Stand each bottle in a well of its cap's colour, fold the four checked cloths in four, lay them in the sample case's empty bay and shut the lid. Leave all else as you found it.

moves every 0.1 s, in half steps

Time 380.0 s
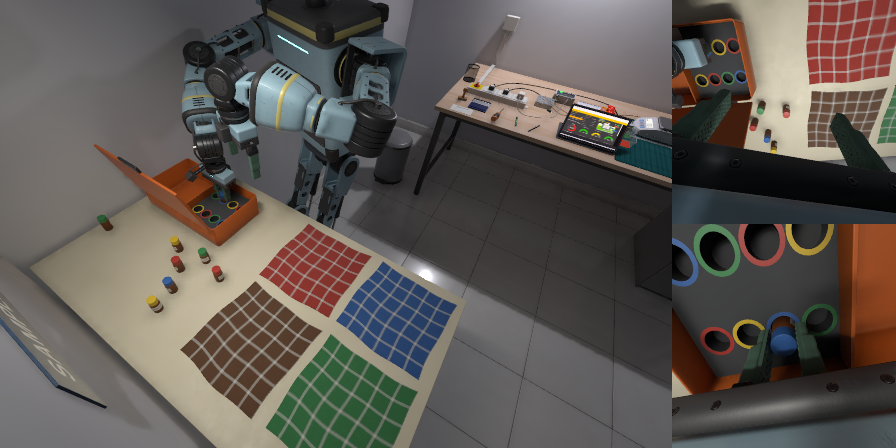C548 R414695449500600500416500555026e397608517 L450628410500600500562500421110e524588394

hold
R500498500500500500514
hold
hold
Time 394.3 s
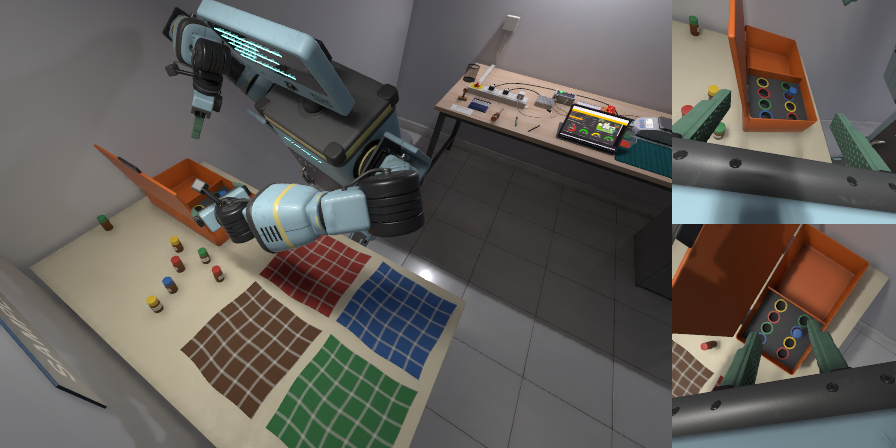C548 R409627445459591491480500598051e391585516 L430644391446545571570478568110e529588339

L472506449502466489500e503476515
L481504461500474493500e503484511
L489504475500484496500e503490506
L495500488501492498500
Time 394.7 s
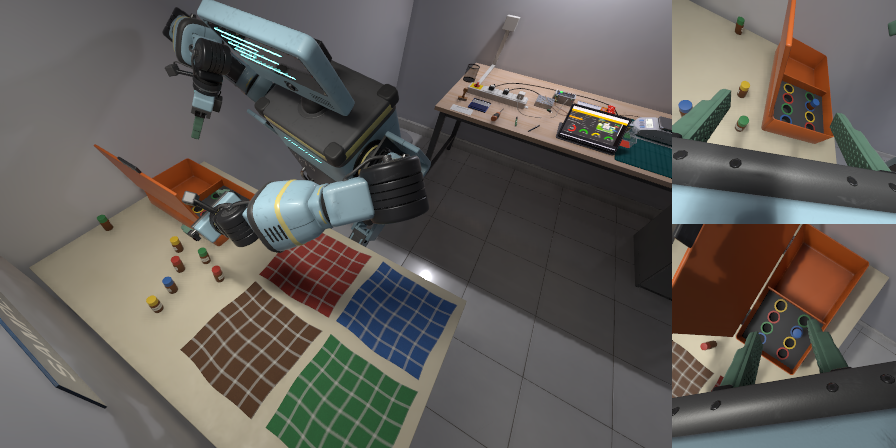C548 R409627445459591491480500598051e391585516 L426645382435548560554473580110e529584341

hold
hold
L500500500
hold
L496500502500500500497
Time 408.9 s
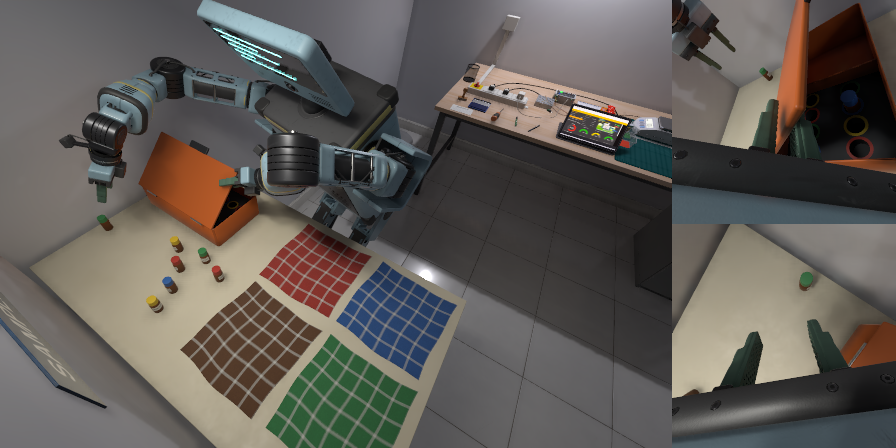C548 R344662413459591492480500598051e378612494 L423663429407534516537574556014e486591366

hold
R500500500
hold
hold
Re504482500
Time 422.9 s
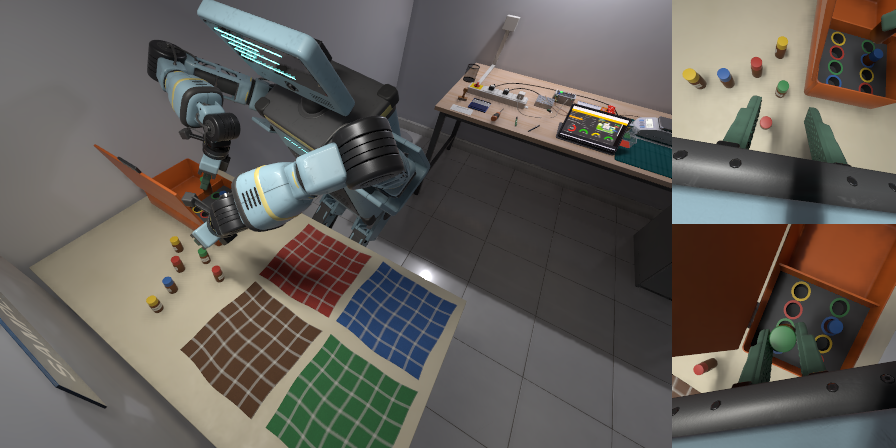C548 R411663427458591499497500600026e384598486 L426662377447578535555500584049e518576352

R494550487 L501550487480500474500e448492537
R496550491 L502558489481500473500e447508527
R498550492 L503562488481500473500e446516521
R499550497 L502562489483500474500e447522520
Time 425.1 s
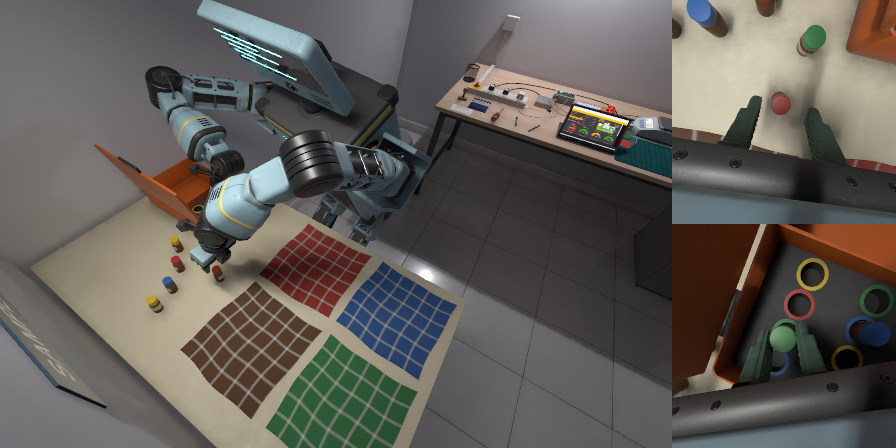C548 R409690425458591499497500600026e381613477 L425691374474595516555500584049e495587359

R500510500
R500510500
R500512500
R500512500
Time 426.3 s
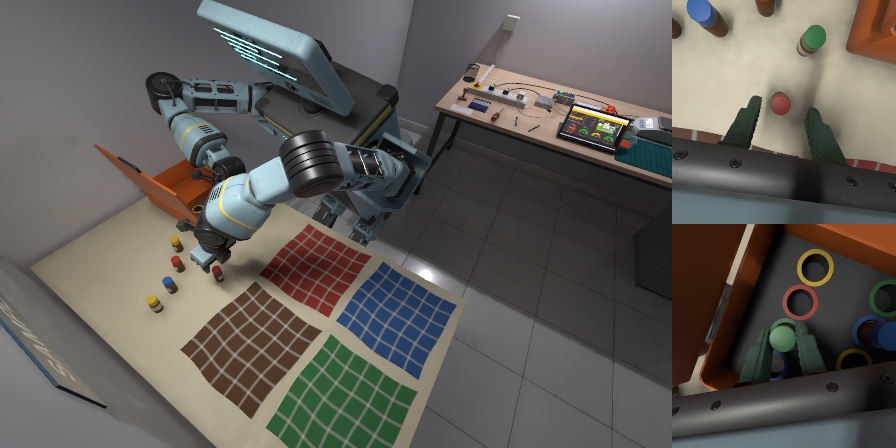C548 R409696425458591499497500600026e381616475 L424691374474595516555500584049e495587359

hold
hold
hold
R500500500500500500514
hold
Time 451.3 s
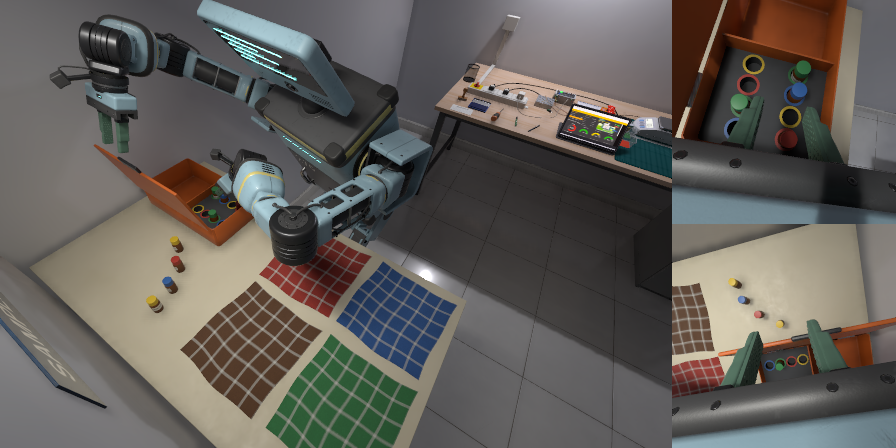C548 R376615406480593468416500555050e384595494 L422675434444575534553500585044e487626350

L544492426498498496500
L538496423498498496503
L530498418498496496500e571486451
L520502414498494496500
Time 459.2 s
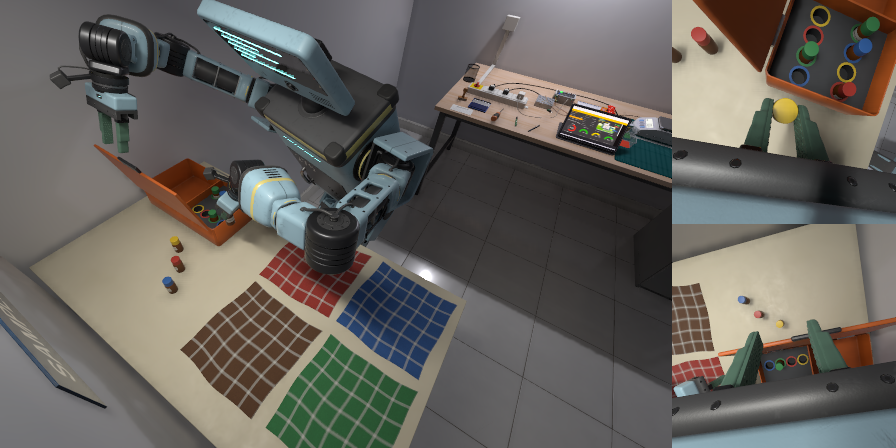C548 R376615406480593468416500555050e384595494 L430672409455587521543500590024e505613338

L469498577502506501500
L453500568502506501500
L437498556
L429500549e439502557
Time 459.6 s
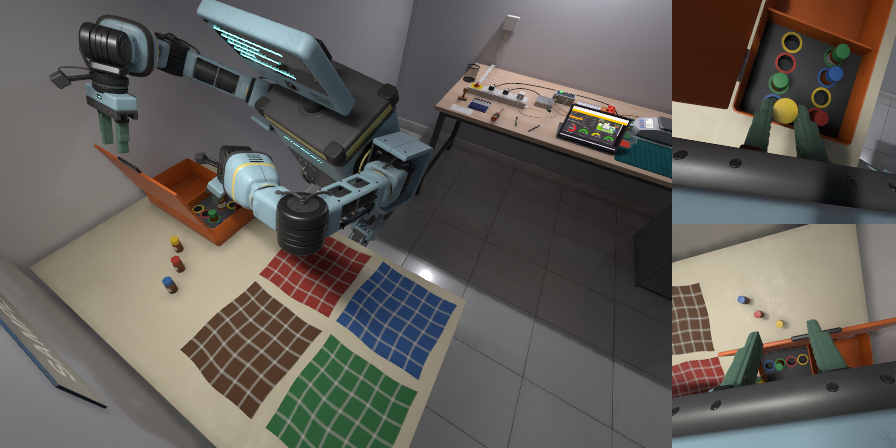C548 R376615406480593468416500555050e384595494 L419672422456587523546500589024e491614348

L427502545e443502557
L426502542
L425502541
L426506540
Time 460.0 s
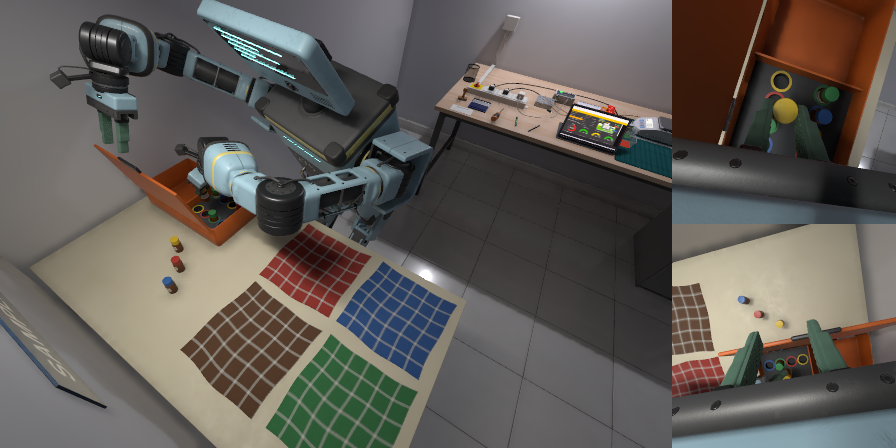C548 R377615406480593468416500555050e384595494 L403672432456587523546500589024e479616361

L434522533
L446540524
L468550511
L487550502
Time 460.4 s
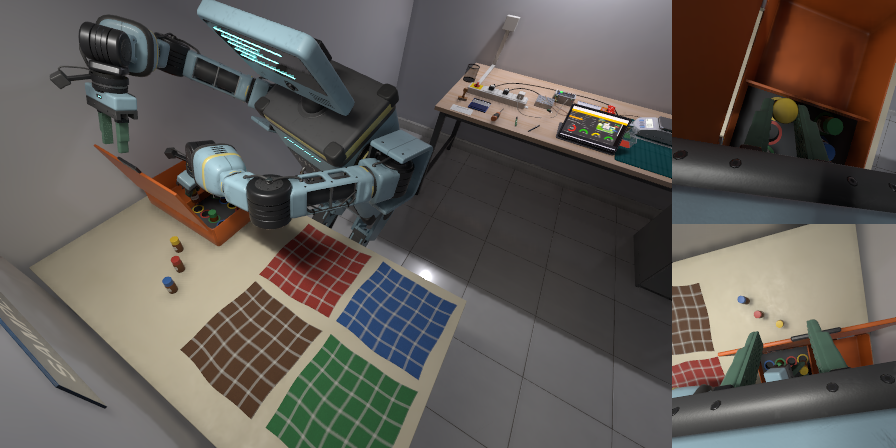C548 R376615406480593468416500555050e384595494 L393681436455587523546500589024e472622371

L498542499500500500500
L500530500
L500516500
hold
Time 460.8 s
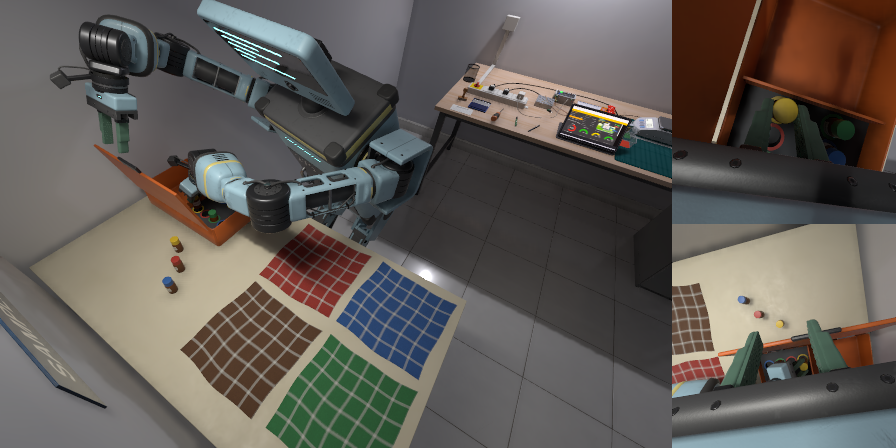C548 R376615406480593468416500555050e384595494 L393686436456587523546500589024e471626371

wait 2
L498502499
L498506499
L498510499
L498510499
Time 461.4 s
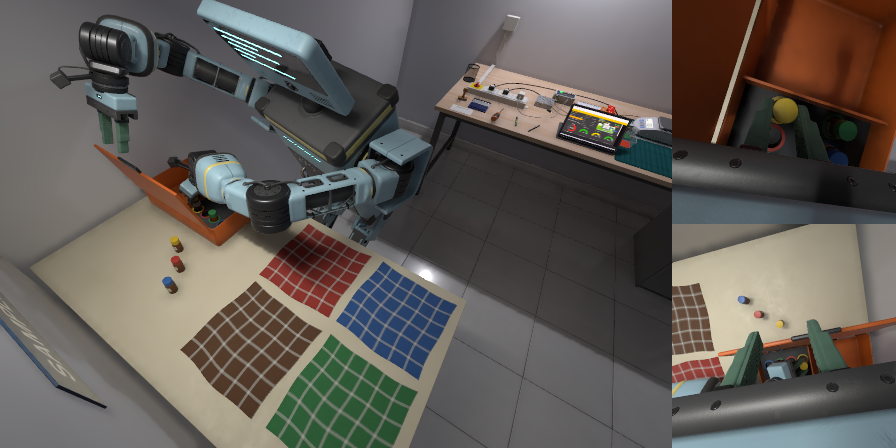C548 R376615406480593468416500555050e384595494 L393688436456587523546500589024e471627371

L500512500
L500512500
L500512500
L500512500
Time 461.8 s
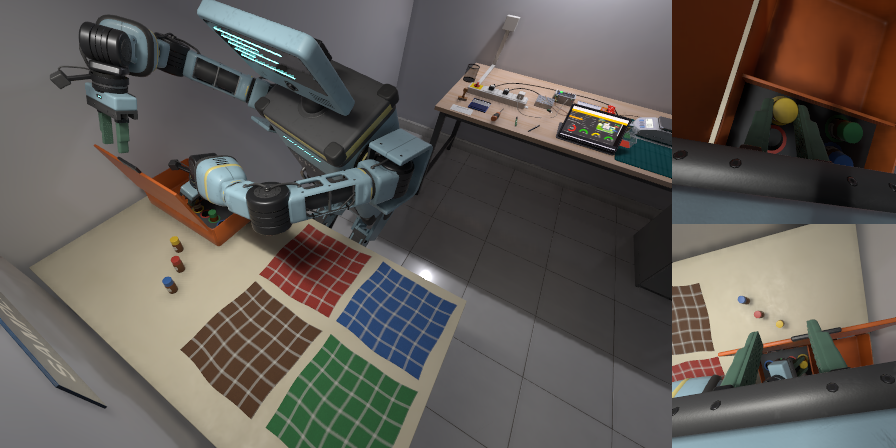C548 R376615406480593468416500555050e384595494 L392690436456587523546500589024e471628372

L500512500
L500510500
L500510500
L500512500
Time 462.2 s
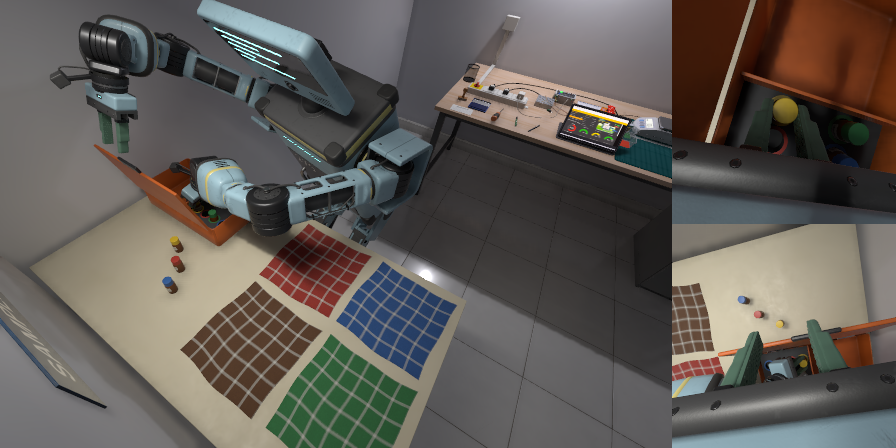C548 R376615406480593468416500555050e384595494 L392693436456587523546500589024e471630372

L500512500
L502512501
L502510501
L500508500e498496503
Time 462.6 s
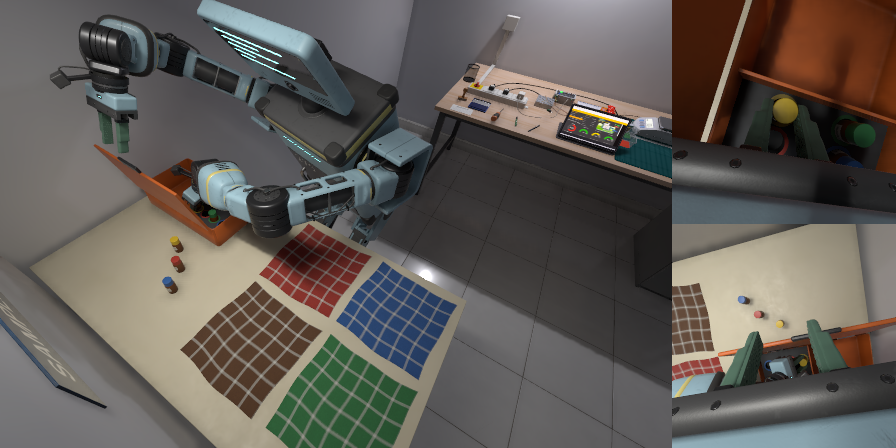C548 R377615406480593468416500555050e384595494 L393695436455587523546500589024e471631372

L500500500e500500500
hold
hold
hold
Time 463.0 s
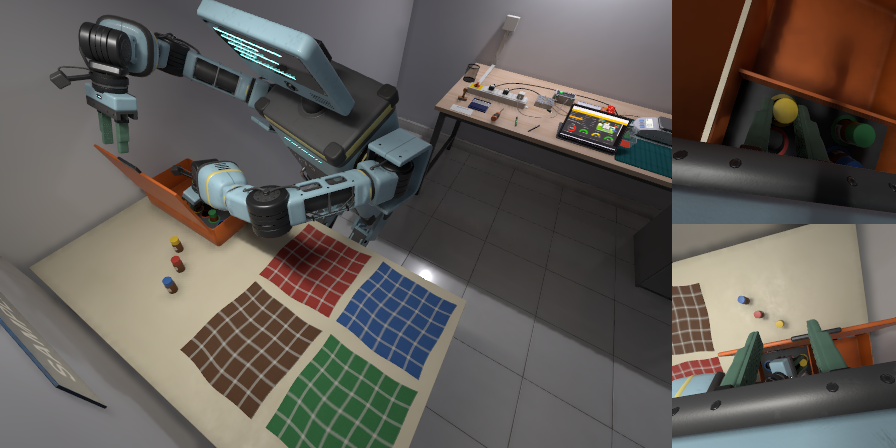C548 R376615406480593468416500555050e384595494 L392695436456587523546500589024e471631372

hold
hold
L500500500500500500513
hold
hold
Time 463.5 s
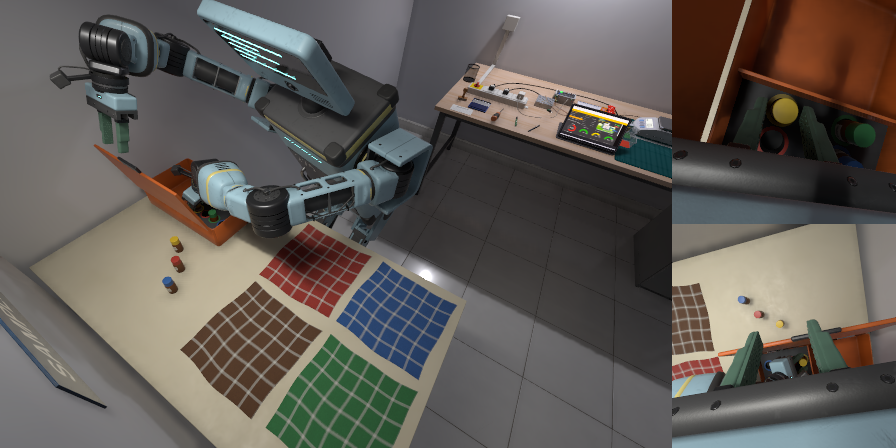C548 R376615406480593468416500555050e384595494 L393695436456587523546500589037e471631372

hold
L500494500
L500480500
L504462498500500500503
L512442495
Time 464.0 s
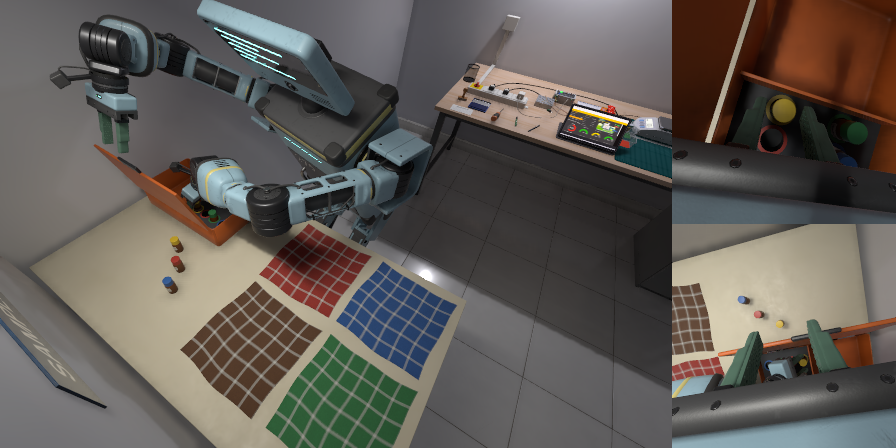C548 R376615406480593468416500555050e384595494 L393690436456587523546500589040e471629371

L526434487
L546446476
L563466463500500500504
L572478457
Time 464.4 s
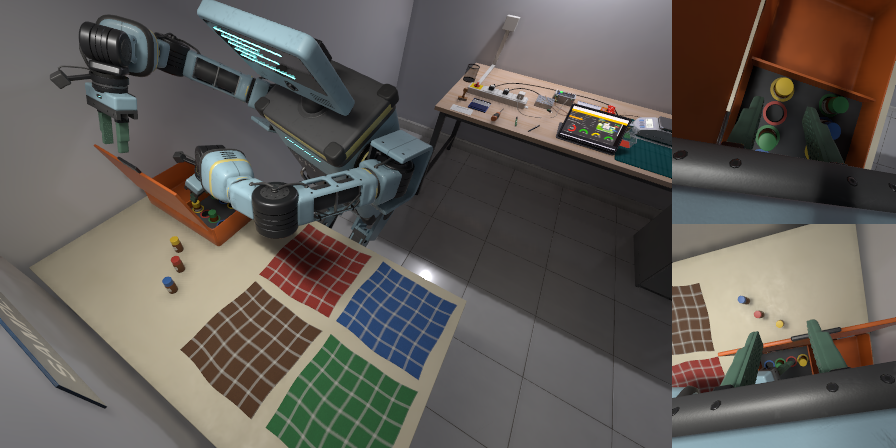C548 R376615406480593468416500555050e384595494 L402679431455587523546500589044e477621362

L576486454500502500500e554476436
L576490454
L574494453
L571496451501502498500
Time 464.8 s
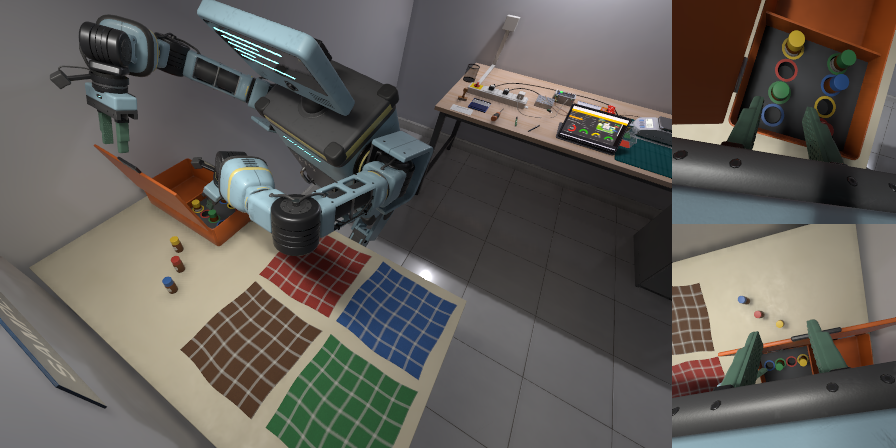C548 R376615406480593468416500555050e384595494 L419676421455586523546501589044e490617349

L564498443501502498503
L548502431e569500450
L529504419498504499500e567498458
L511504414
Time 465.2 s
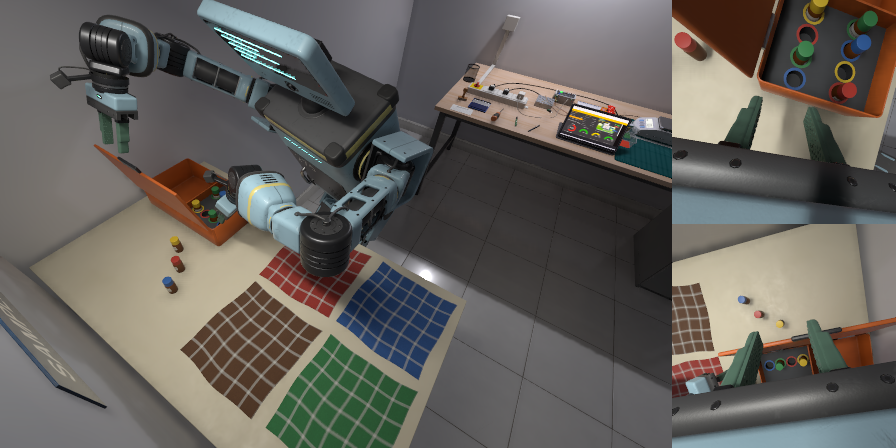C548 R377615406480593468416500555050e384595494 L429676407456586524548500588047e504617337

L498506413500504500500
L481508417501504498500
L464508423501504498500
L450510431500504500500
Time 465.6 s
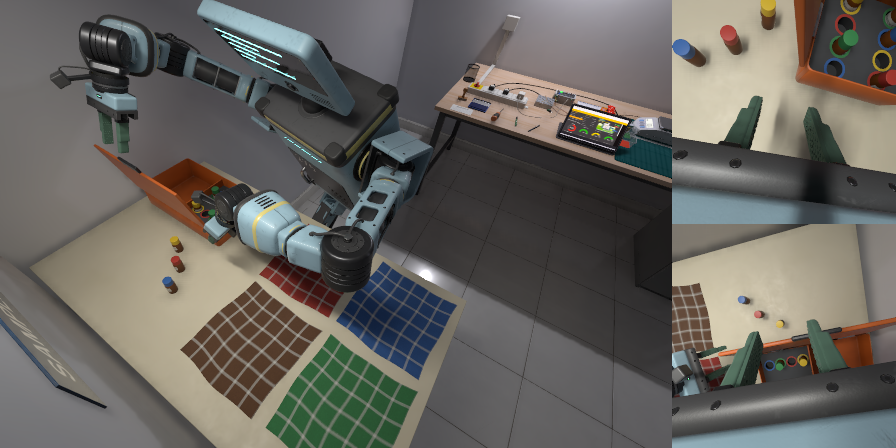C548 R377615406480593468416500555050e384595494 L427677391457587525550500586047e513621333

L441514438500504500500
L435518445500506500500
L432524458e458520520
L429530479499502502500
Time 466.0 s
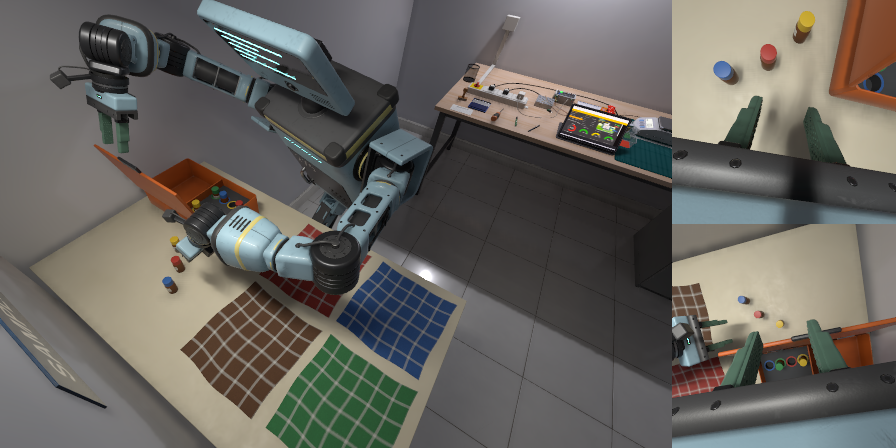C548 R377615406480593468416500555050e384595494 L412682377458587528554499584047e507627335

L431530499497502501500
L441530514
L452522518
L465518516
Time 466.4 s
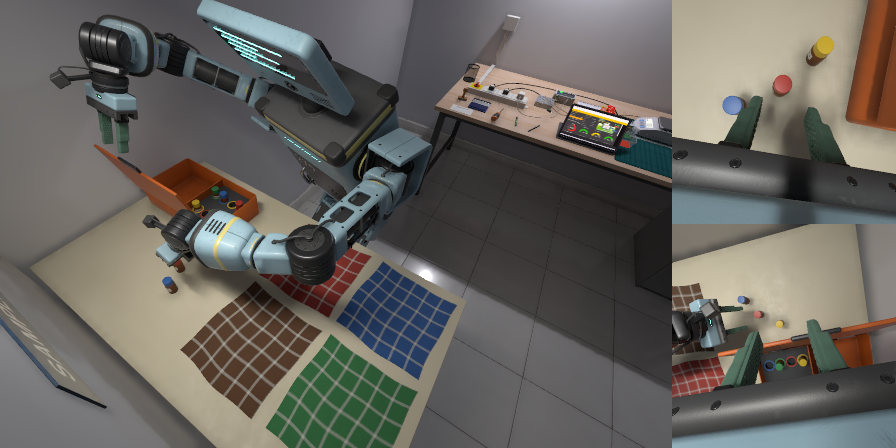C548 R376615406480593468416500555050e384595494 L399688378459587527555500584047e495631342

L477510512
L490506506
hold
L500500500
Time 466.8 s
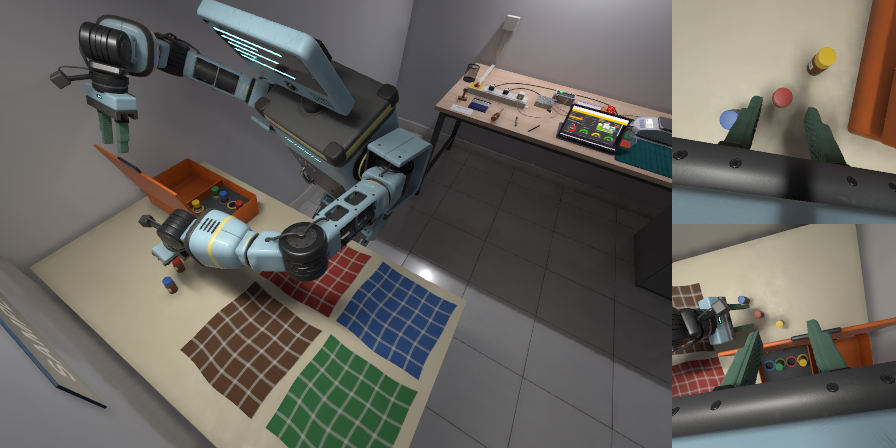C548 R376615406480593468416500555050e384595494 L396689379458587527554500584047e492632345

hold
L499502502
L496512502
L494522503
L491534507
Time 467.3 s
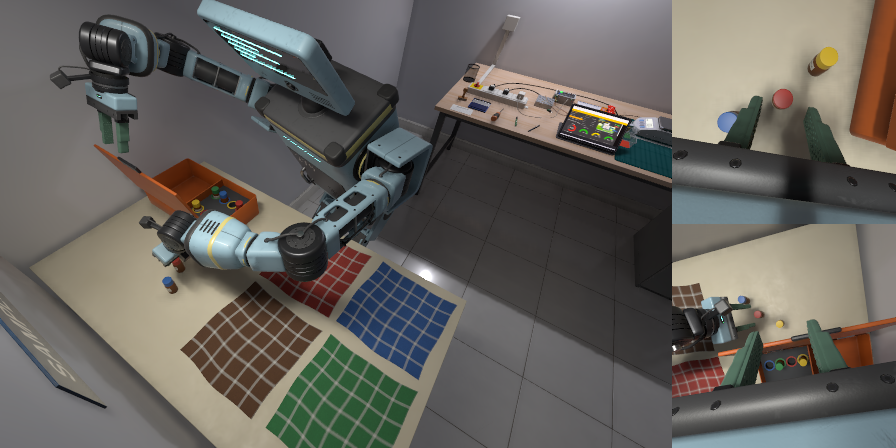C548 R377615406480593468416500555050e384595494 L395692380458587527554500584047e491634346

L488538509
L488536509
L490530506
L492522505
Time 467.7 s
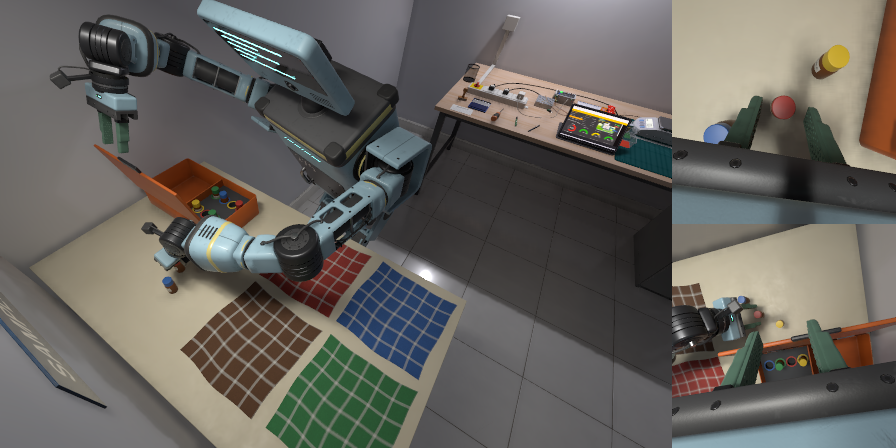C548 R376615406480593468416500555050e384595494 L393699382458587527555500584047e489638348

L495514501
L497506501
hold
hold
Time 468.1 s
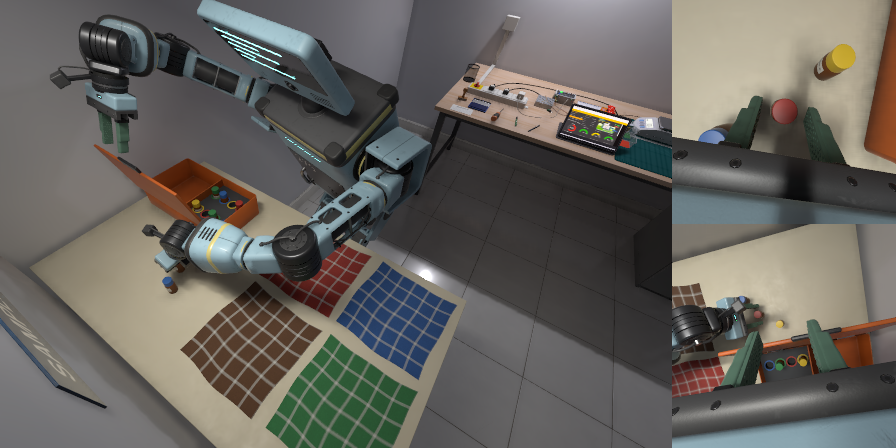C548 R376615406480593468416500555050e384595494 L392701382458587527554500584047e488639349

L500500500502500501496
hold
L500500500500500500496
hold
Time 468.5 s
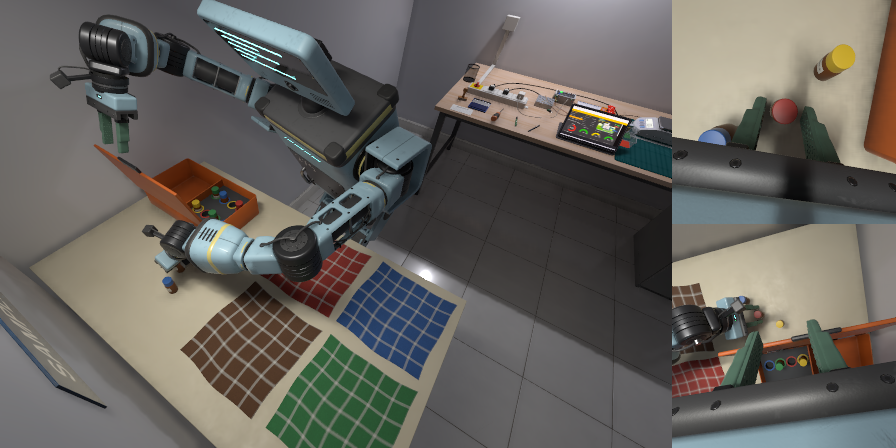C548 R376615406480593468416500555050e384595494 L392701382458587527554500584039e488640349

L500500500500500500496
hold
L500500500500500500496
hold
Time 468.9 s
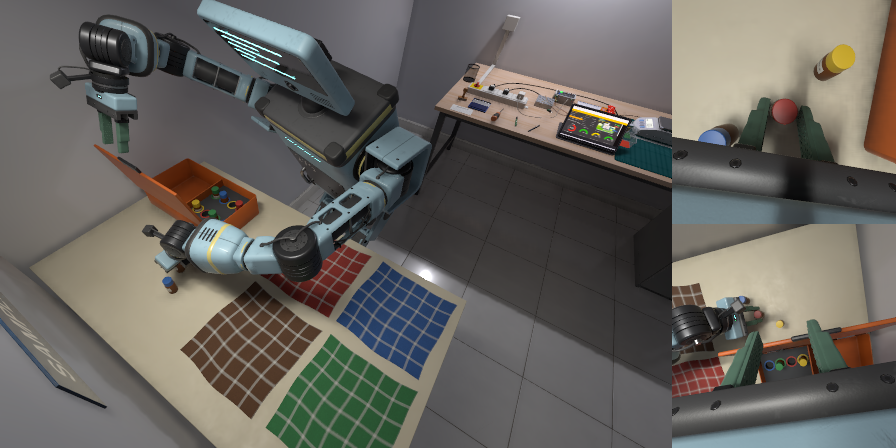C548 R376615406480593468416500555050e384595494 L392701382458587527554500584031e488640349

L500500500500500500496
hold
L500500500500500500496
hold
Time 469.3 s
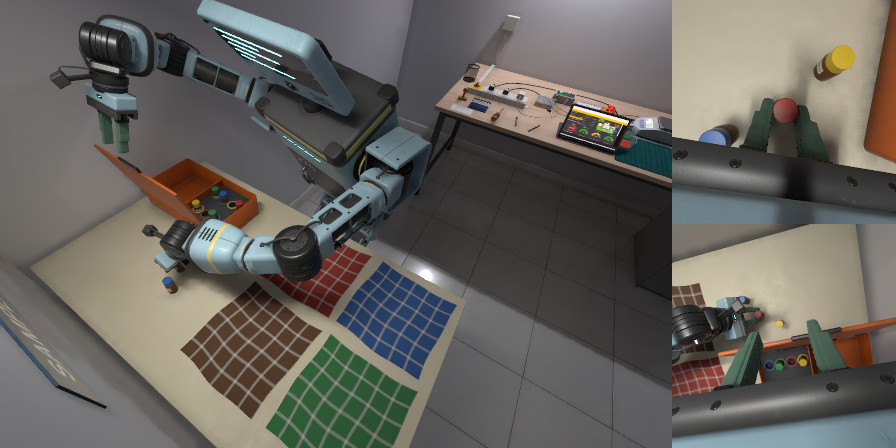C548 R377615406480593468416500555050e384595494 L392701382458587527554500584024e488640349

L500502500500500500496
hold
L500502500500500500496
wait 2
L506486497
L515466495
L528446491
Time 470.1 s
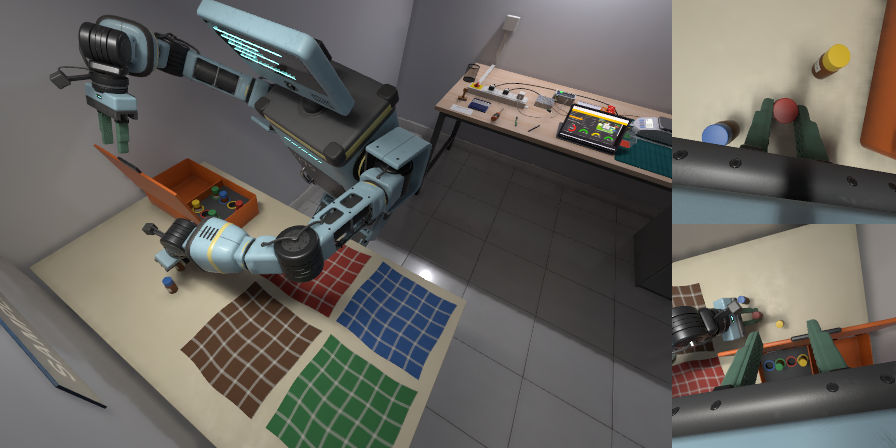C548 R376615406480593468416500555050e384595494 L394698381458587527554500584024e490638347

L543440490
L560444484e549456459
L572454484
L579460488
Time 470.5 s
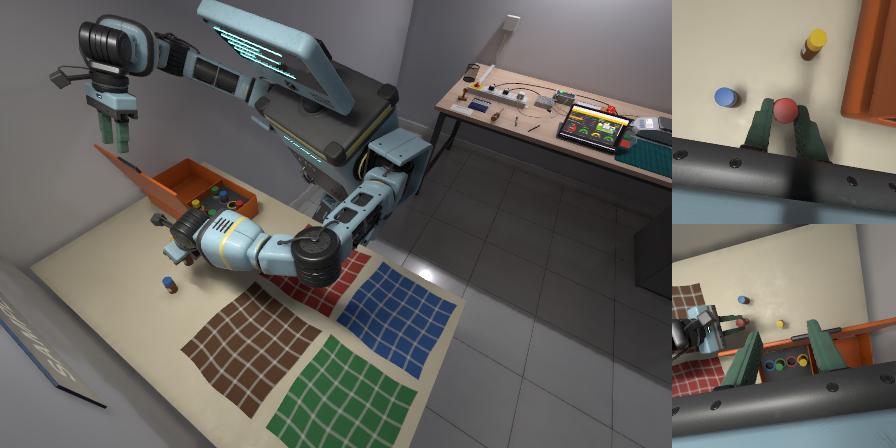C548 R376615406480593468416500555050e384595494 L406686379457586527554500584024e501629338

L579464500
L572462524500498500500
L562462548501494498500
L555466560499492497500
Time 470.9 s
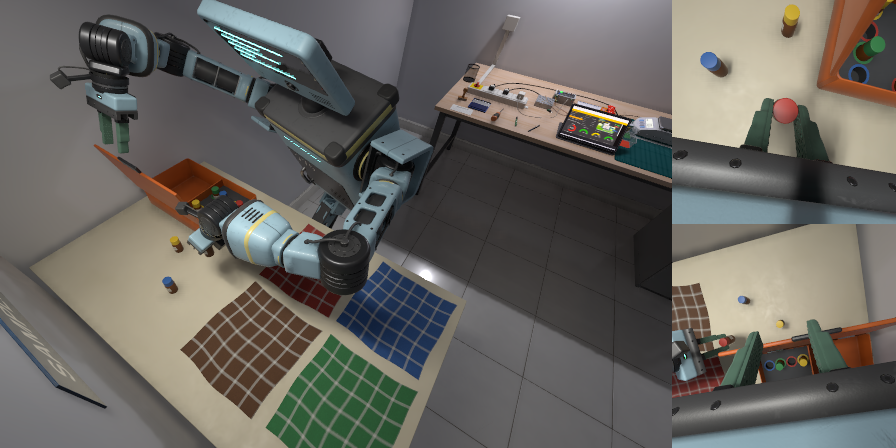C548 R377615406480593468416500555050e384595494 L421678383457586526552500585024e512622333

L551472567498492499500e505462503
L542480574500492500500e492462509
L531486581503494499500
L513490584501496498500
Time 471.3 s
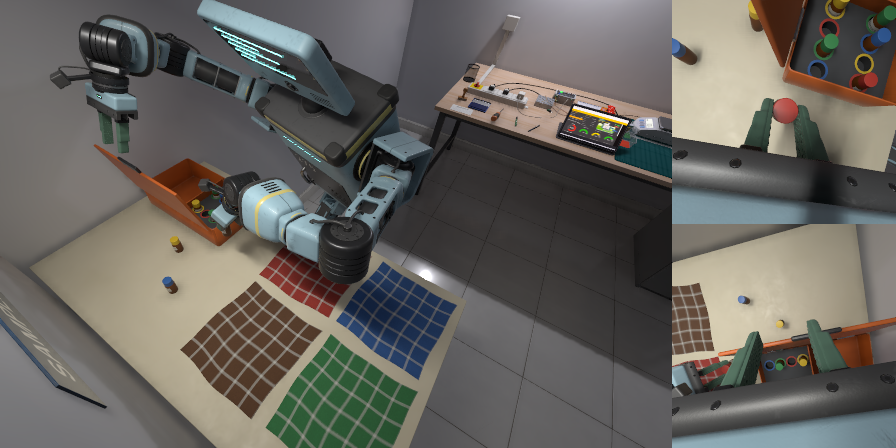C548 R377615406480593468416500555050e384595494 L431673399456587524547500588024e511615335

L495492588500496500500
L474494584500494500500
L458496575
L440498562500498500500e430496556
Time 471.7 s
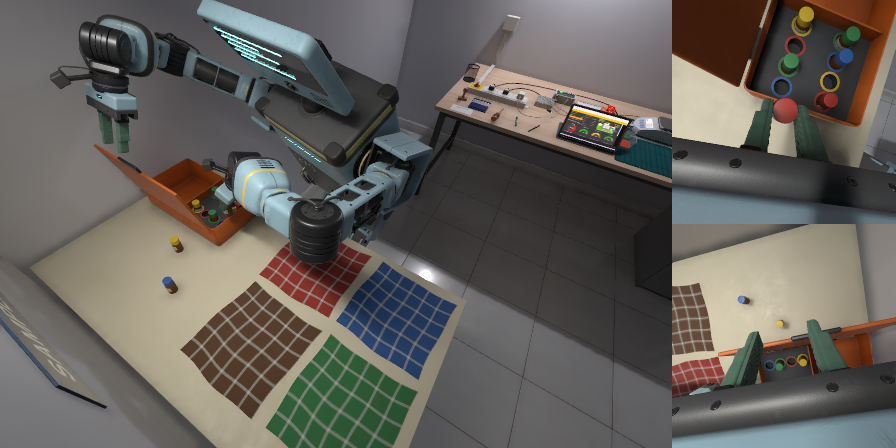C548 R376615406480593468416500555050e384595494 L426672417456587522544500590024e496613344

L427500550e437498556
L421502544
L420508541
L429522535
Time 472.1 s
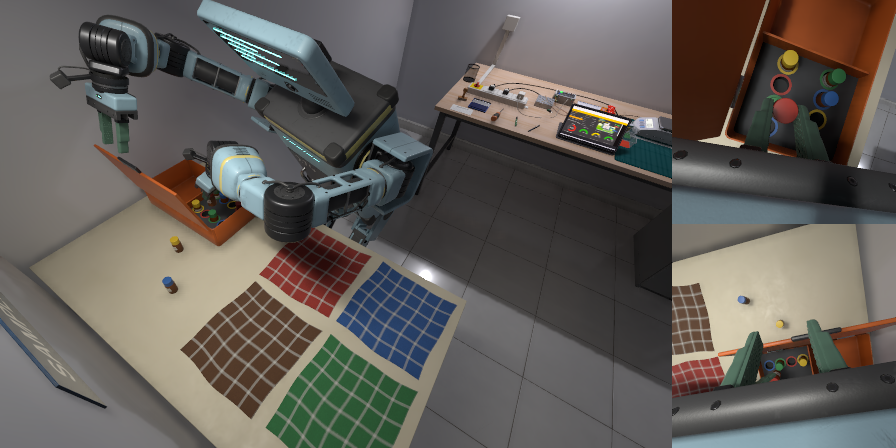C548 R376615406480593468416500555050e384595494 L409672427456587522544500590024e482614357

L439538525
L463550511
L486552504
L497544501
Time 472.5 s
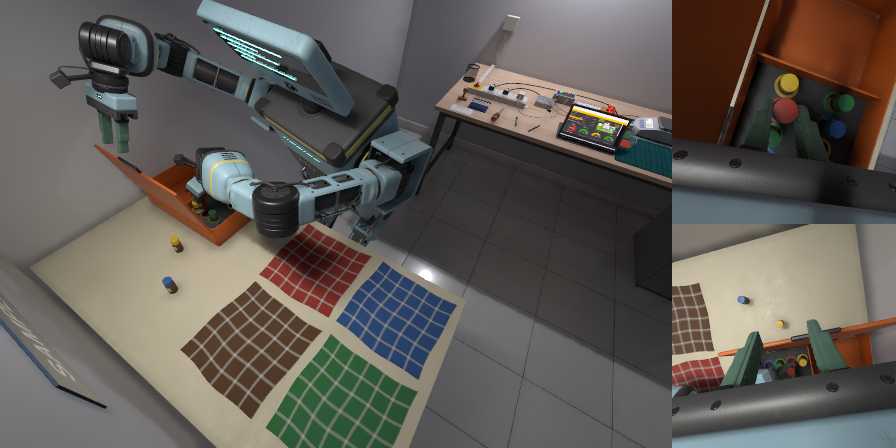C548 R376615406480593468416500555050e384595494 L401682431455587522544500590024e477621363

L501532498
L500516500
hold
hold
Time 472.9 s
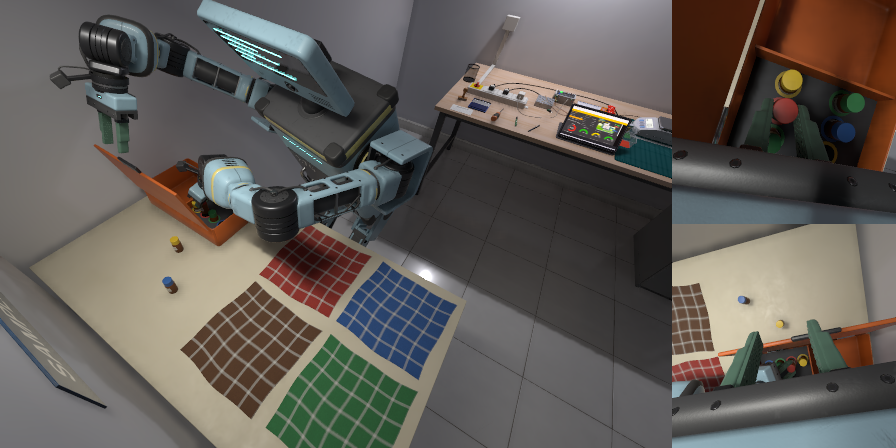C548 R376615406480593468416500555050e384595494 L401686431455587522544500590024e476624363

L501500498
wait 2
L500502500
L500508500
L500512500
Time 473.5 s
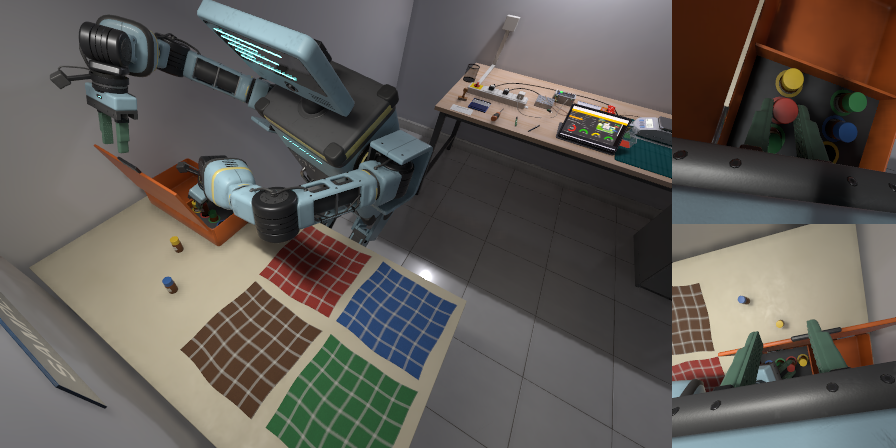C548 R376615406480593468416500555050e384595494 L401688431455587522544500590024e476624363

L500512500
L500510500
L500510500
L500512500
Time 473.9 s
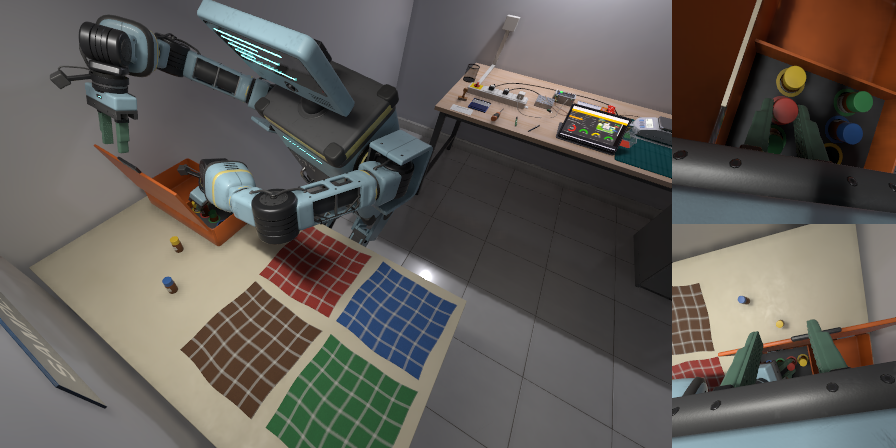C548 R376615406480593468416500555050e384595494 L401690430455587522544500590024e476626363

L502512501e498500503
L502510501
L500510500
L500514500
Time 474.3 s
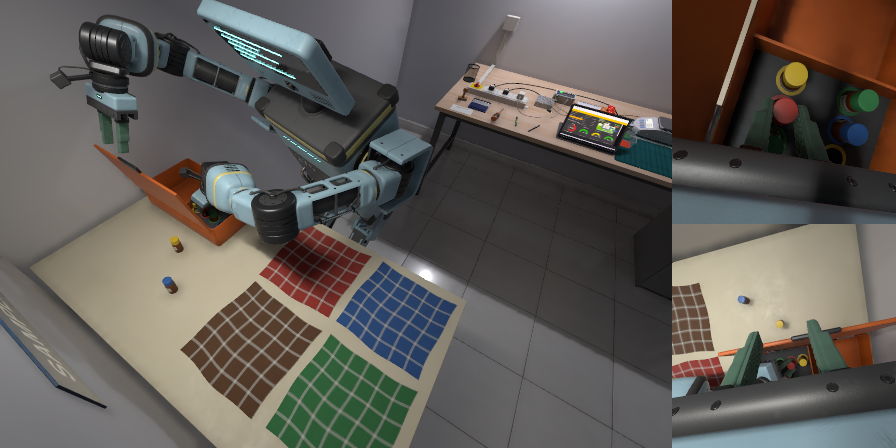C548 R376615406480593468416500555050e384595494 L401693431455587522544500590024e476626364

L500512500
L500510500
L500510500
L500512500
